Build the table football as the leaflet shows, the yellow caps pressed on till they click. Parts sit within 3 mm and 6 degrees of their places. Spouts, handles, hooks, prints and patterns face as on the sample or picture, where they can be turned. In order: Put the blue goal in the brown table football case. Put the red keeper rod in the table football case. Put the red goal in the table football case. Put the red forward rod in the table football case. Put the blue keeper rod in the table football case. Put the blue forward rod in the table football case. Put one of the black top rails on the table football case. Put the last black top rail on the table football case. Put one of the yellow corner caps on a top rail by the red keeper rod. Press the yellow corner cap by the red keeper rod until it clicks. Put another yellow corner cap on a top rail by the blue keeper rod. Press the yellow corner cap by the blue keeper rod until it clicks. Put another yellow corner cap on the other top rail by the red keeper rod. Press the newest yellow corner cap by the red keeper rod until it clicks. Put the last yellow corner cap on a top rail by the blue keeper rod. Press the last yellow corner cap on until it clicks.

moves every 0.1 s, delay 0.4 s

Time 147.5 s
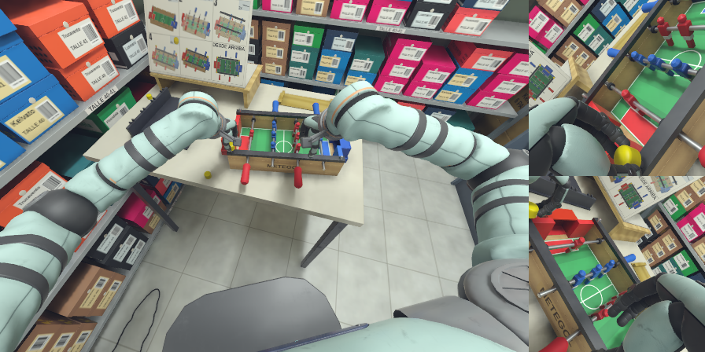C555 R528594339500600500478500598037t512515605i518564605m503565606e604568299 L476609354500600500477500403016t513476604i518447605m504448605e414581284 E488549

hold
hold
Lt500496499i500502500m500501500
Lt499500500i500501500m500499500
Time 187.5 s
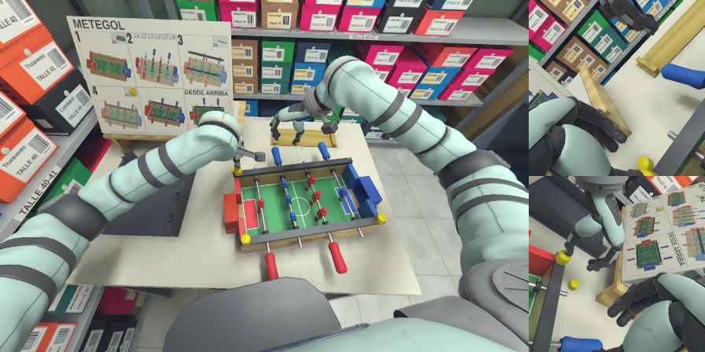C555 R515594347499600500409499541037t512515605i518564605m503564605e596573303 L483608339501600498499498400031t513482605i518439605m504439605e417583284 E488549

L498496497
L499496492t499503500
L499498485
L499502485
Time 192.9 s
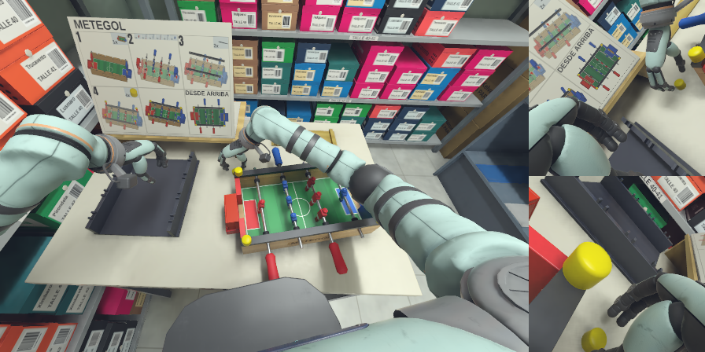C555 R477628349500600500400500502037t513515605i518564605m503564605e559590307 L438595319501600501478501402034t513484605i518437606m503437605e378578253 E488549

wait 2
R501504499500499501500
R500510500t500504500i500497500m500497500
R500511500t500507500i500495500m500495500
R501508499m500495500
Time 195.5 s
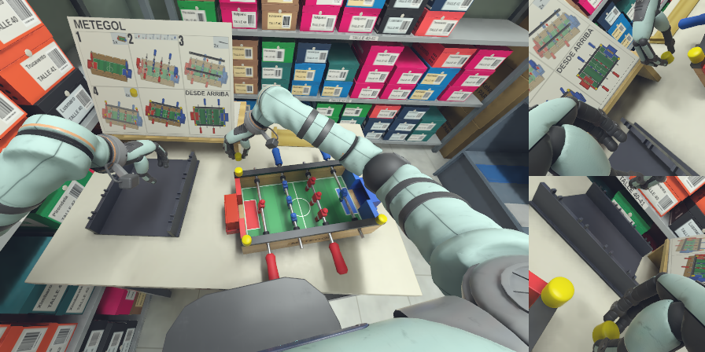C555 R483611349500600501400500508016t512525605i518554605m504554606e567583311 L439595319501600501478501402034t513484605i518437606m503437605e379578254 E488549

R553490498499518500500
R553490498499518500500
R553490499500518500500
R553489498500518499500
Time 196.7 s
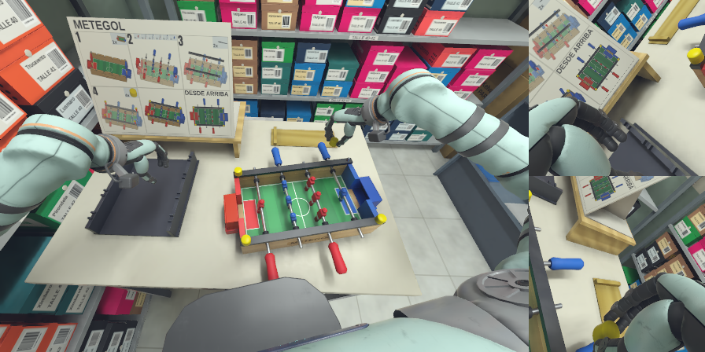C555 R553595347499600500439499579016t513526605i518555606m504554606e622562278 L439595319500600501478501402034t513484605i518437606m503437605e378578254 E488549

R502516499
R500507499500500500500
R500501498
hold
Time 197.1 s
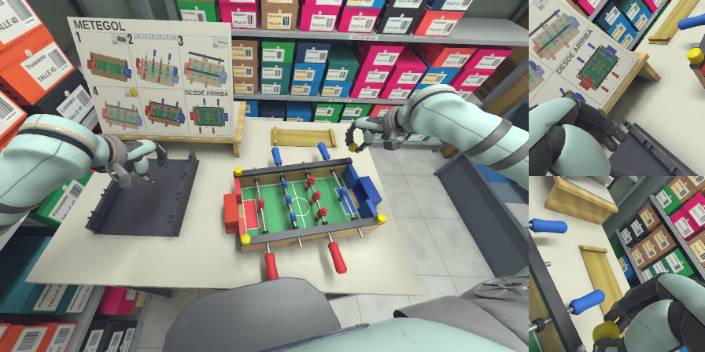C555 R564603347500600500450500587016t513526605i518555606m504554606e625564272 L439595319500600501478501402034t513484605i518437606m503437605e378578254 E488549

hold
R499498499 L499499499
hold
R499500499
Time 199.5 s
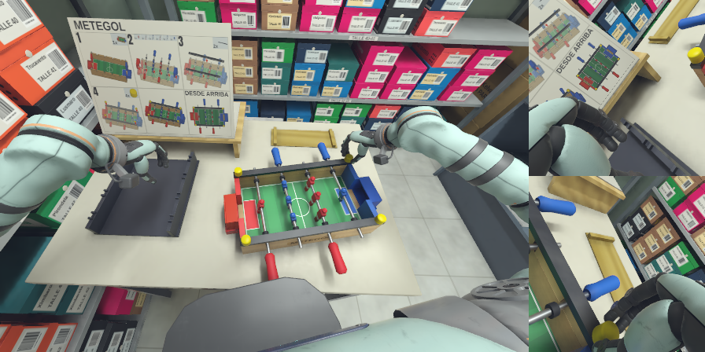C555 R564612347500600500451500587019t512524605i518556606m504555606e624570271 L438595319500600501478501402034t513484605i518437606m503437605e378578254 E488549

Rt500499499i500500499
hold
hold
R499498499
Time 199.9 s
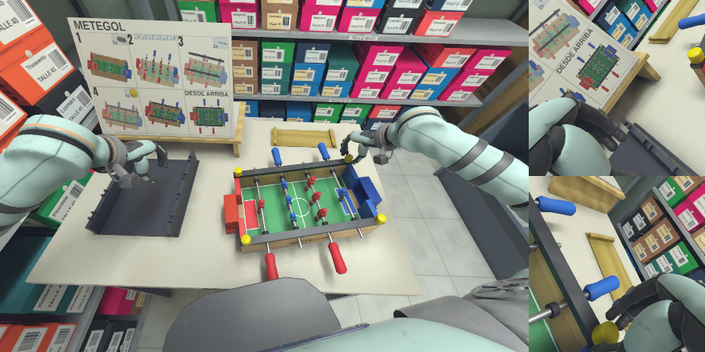C555 R564611347500600500451500587029t512518605i518560606m503560606e624570271 L438595319500600501478501402034t513484605i518437606m503437605e378578254 E488549

R499495499
R499491500
R498489503
R496489506
R494493509
R493497511
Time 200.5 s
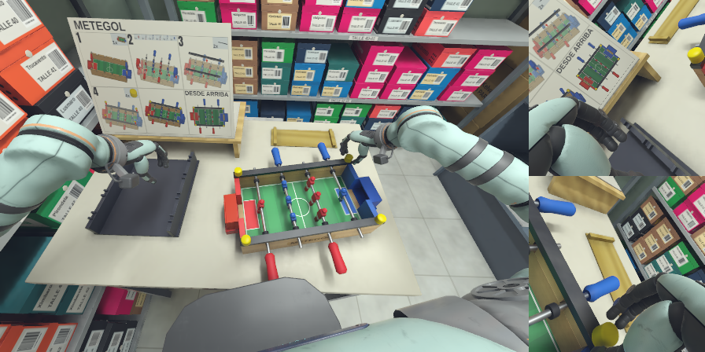C555 R564611347500600500451500587030t512518604i518560605m503560606e624569271 L438595319500600501478501402034t513484605i518437606m503437605e378578254 E488549

R495500507
R498503501
R500507498
R500511498
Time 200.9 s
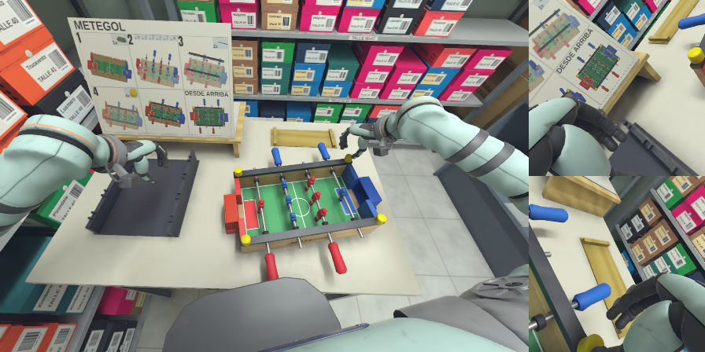C555 R562607351500600500451500587030t512518604i518560605m503560606e622569276 L438595320500600501478501402034t513484605i518437606m503437605e378578254 E488549

R500515499500500499500
R501517500t501500501
R502517501t503499501
R502517501t504499502
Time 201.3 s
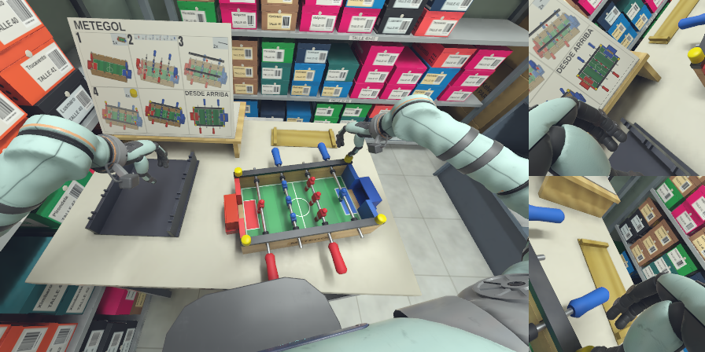C555 R561609352500600500451500587029t512519604i518560605m503560606e621571277 L439595320500600501478501402034t513484605i518437606m503437605e378578255 E488549

hold
Rt505499502
R502516501t505499502
R502510501
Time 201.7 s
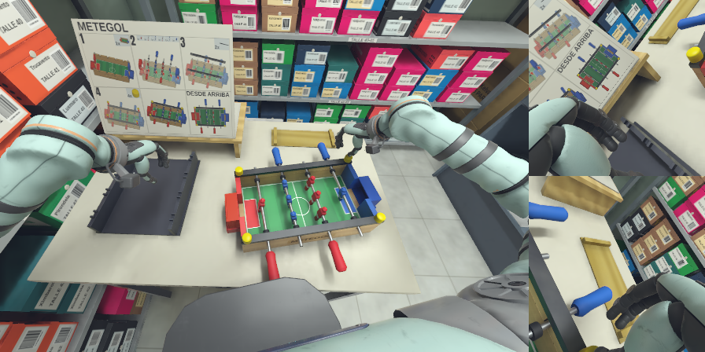C555 R562609353502600499451501587029t510519603i518560605m503560606e621571279 L439595320501600501478501402034t513484605i518437606m503437605e379579256 E488549

R501503500t505498503
R501498500t505498502
R501495498
R504495490
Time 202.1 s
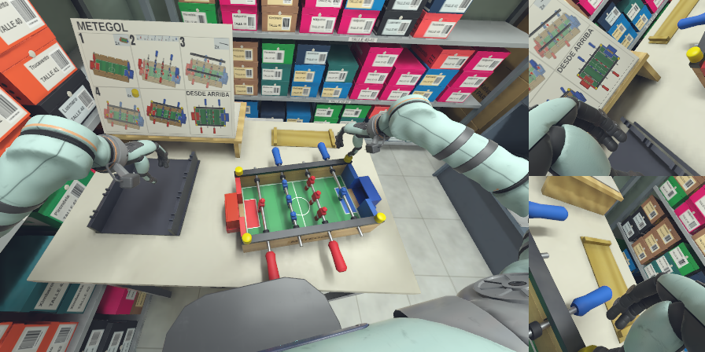C555 R562609353502600499451502587029t511519603i518560605m503560606e621571279 L439595320501600501478501402034t513484605i518437606m503437605e379579256 E488549

R507497484t500500499
R506503487t497501499
R503507493
R501509497
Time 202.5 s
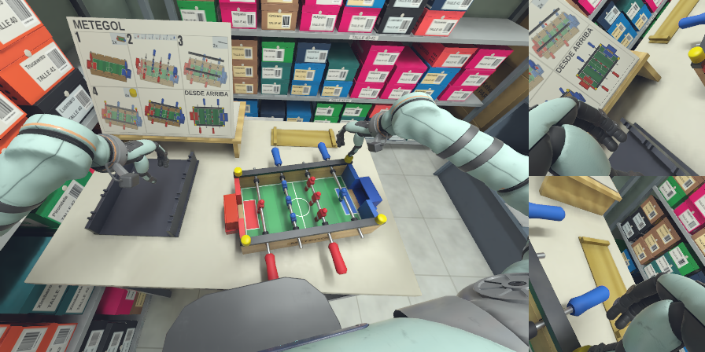C555 R561608352501600499451501587030t515518606i518560605m503560606e621569276 L438595319500600500478500402034t513484605i518437606m503437605e378578254 E488549

R500509499
R500505499
hold
hold
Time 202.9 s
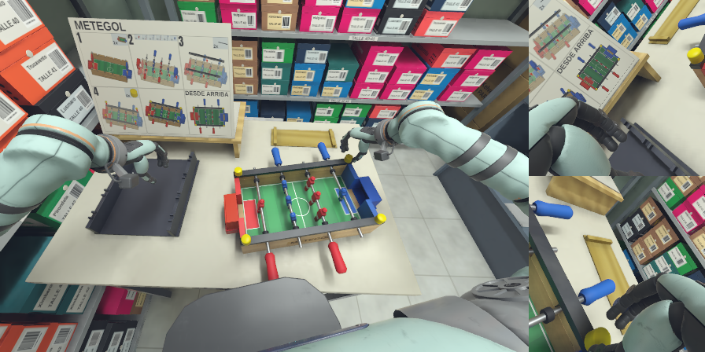C555 R564610348500600500451500587029t514519605i518560605m503560606e624568272 L438595320500600501478501402034t513484605i518437606m503437605e378578254 E488549

Rt499504500i500498501m500496500
Rt499506500i500496501m500494500
Rt500506500i500495500m500494500
Rt500506500i500493500m500494500
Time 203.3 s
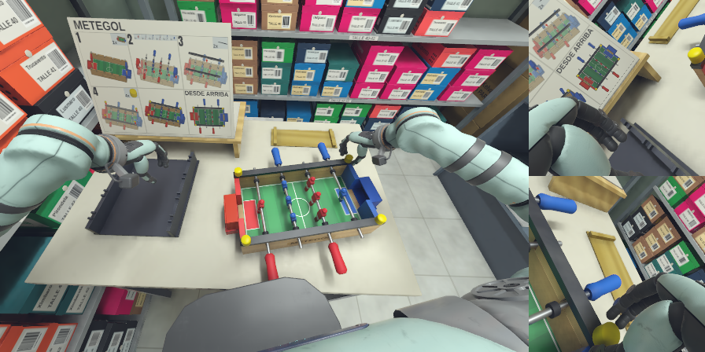C555 R564612347500600500451500587029t513519605i518560605m503560606e624569271 L438595319500600501478501402034t513484605i518437606m503437605e378578254 E488549

Rt500500499i500493499m500494499
Rt500500499i500494499m500494499
Rt500506499i499497499m500499499
Rt500508499m500499499
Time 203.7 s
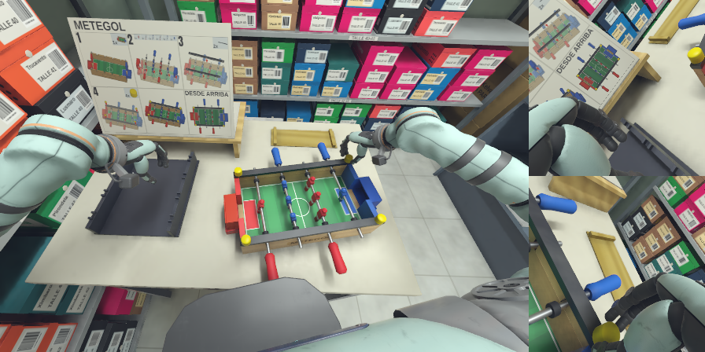C555 R564612347500600500451500587020t513523605i518556606m503555606e624569271 L438595319500600501478501402034t513484605i518437606m503437605e378578254 E488549

hold
hold
R499497499i500497499e499504501
R499495500
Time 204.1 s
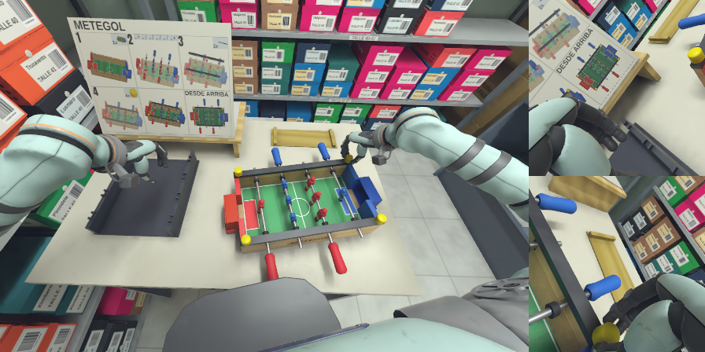C555 R564612347500600500451500587017t513523605i518552605m503552605e624569271 L439595319500600501478501402034t513484605i518437606m503437605e378578254 E488549

R500495500
hold
R499496499
hold
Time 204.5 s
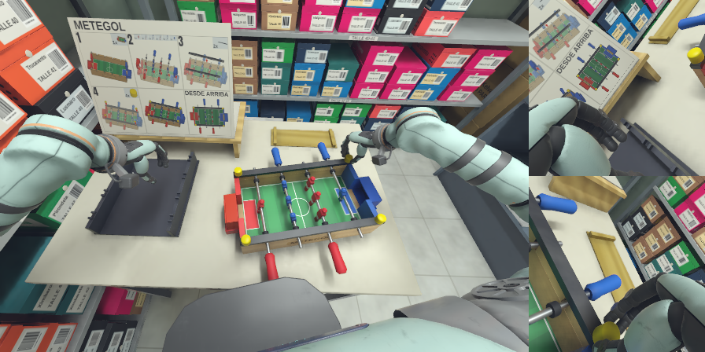C555 R564612347501600500451500587017t512524605i518553606m503553605e623570271 L438595319500600501478501402034t513484605i518437606m503437605e378578254 E488549

hold
Rt500505499i500498500m500499500
Rt500502500i500499500
Rt500499500i500501500m500501500
Rt500499500m500502500
Rt500498500i500502500m500503500
Rt500498500i500503500m500503500
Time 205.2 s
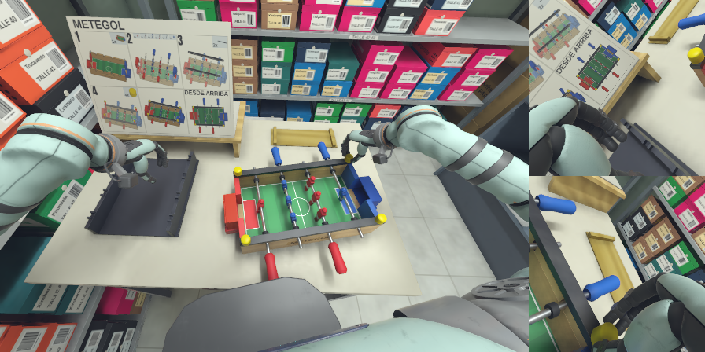C555 R564611347500600500451500587017t513523605i518553606m503552606e623569271 L438594319500600501478501402034t513484605i518437606m503437605e378578254 E488549

Ri500503500m500503500
hold
Rt500501499
hold
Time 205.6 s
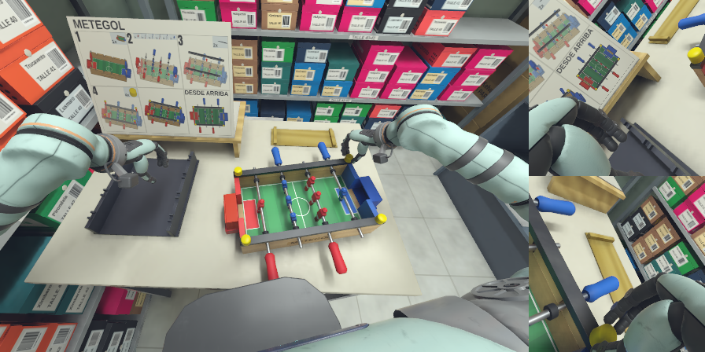C555 R564611347500600500451500587022t512521606i518555606m503555606e624569271 L439594319500600501478501402034t513484605i518437606m503437605e378578254 E488549

hold
R500497499t500495500i500505500m500506500
R500496499t500495500
R500490499
R500482498t500499500i500501500m500500499
R499471498t500495500i500505500m500504500
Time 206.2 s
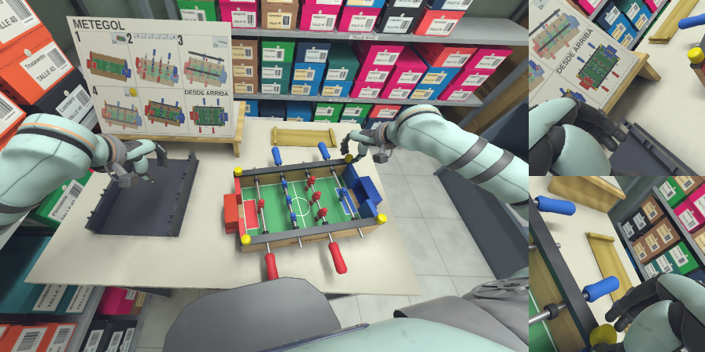C555 R564611347500600500451500587026t512520605i518558606m503558606e624569271 L439594319500600501478501402034t513484605i518437606m503437605e378578254 E488549

R499465499t500490500i500511500m500510500
R500470499t500487500i500513500m500513500
R500480499
R500489499
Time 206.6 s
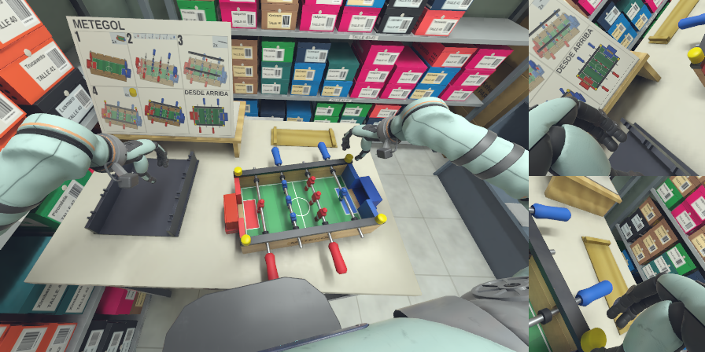C555 R564603347501600500451500587035t512516605i518563606m503563605e625564272 L438594319500600501478501402034t513484605i518437606m503437605e378578254 E488549

hold
hold
hold
hold
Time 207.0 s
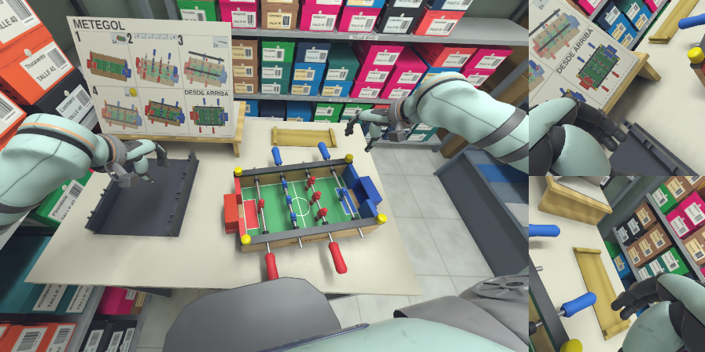C555 R564594347501600500451500587059t512504605i518575606m503575605e625557273 L439595319500600501478501402034t513484605i518437606m503437605e378578254 E488549

hold
R499499499
hold
hold
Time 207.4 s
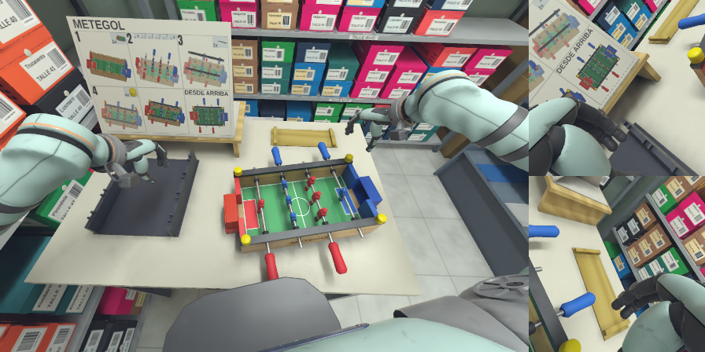C555 R564594347501600500451500587060t512503605i518576606m503575605e625557273 L439594319500600501478501402034t513484605i518437606m503437605e378578254 E488549

hold
hold
hold
hold
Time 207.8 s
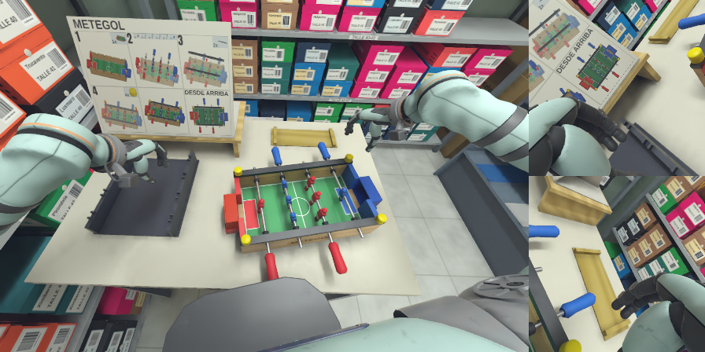C555 R564594347501600500451500587060t512503605i518576606m503575605e625557273 L439594319500600501478501402034t513484605i518437606m503437605e378578254 E488549

done
